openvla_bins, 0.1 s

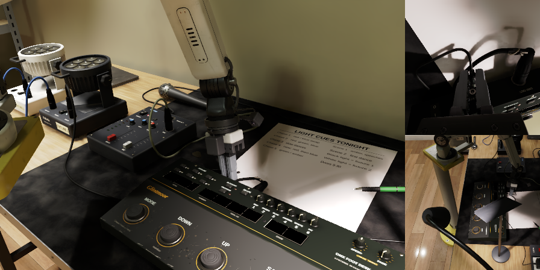R 55 81 793, 14 97 21, 72 5 -69, 8. Camera 482, -7 -87 -48

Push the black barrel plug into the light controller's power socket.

124 129 126 128 128 128 0
